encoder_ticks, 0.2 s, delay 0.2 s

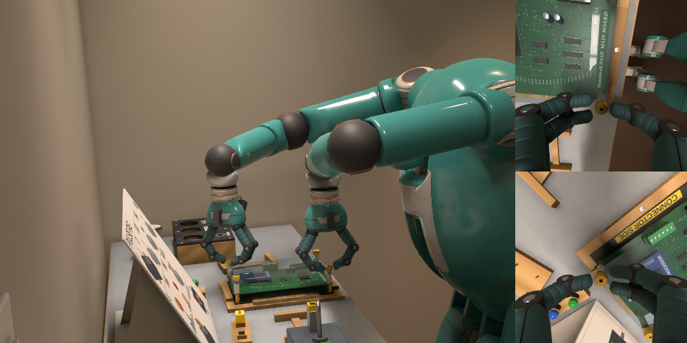R joints 78 35 -66 75 -103 88 89, 529 -99 60, 0 0 -100, -82 57 0, 19, tips 0 -19 129, 12 18 131, -12 18 130. L joints 89 37 -87 115 -100 77 -80, 335 26 61, 0 0 -100, -100 -4 0, 19, tips 0 19 130, 12 -18 130, -12 -17 131. Torso joints 480. Base. Camera 707 1694 600, -14 -97 -18, -99 15 -7
2940,2445,1299,2901,873,3048,3061,19,0,-19,129,12,18,131,-12,18,130,3064,2471,1063,3360,912,2922,1134,19,0,19,130,12,-18,130,-12,-17,131,480,0,0,2048

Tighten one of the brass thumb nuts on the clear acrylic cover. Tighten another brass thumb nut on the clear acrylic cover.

2958,2456,1264,2906,901,3021,2484,19,0,-19,130,12,19,131,-12,18,130,3025,2467,1105,3360,892,2965,1747,20,0,18,130,12,-18,130,-12,-18,130,481,0,0,2048
